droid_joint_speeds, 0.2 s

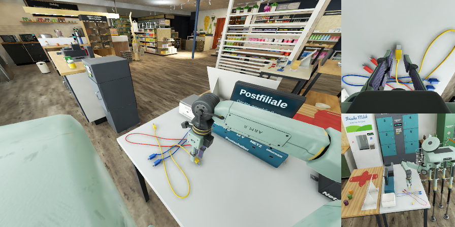R joints 32 107 -74 128 -67 91 9, 507 210 40, 0 0 -100, -100 0 0, 28. Torso joints 579. Base. Camera 217 63 476, 57 59 -58, 72 -69 0

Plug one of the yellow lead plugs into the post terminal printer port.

[-0.17, 0.03, 0.14, -0.39, 0.07, 0.25, -0.68, 0.74, 0.000, 0.000, 0.000, 0.00]
